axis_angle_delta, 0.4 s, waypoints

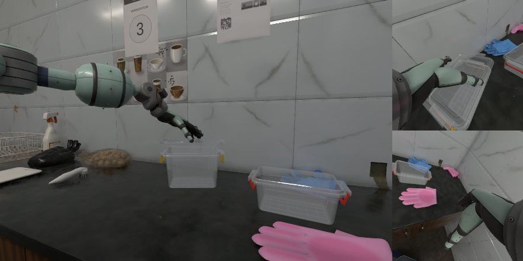R 447 77 1151, 0 0 -100, 100 0 0, 96, tips 15 -12 123, 21 106 124, 4 106 125, -13 107 122. L 504 679 1006, 15 -28 -95, -88 -47 0, 96, tips 70 -28 115, 27 -143 97, 4 -153 102, -13 -133 102. Camera 298 60 1117, 38 92 -9, 93 -38 -1

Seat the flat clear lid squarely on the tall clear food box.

right position: 0.0 0.0 0.0
left position: -0.3 0.3 -1.4; rotation: 0.78 0.49 -0.39 0.3; gripper: 9.0; thumb: -0.5 -0.9 0.1; index: 0.0 0.0 0.0; middle: 0.0 0.0 0.0; ring: 0.4 0.6 0.4
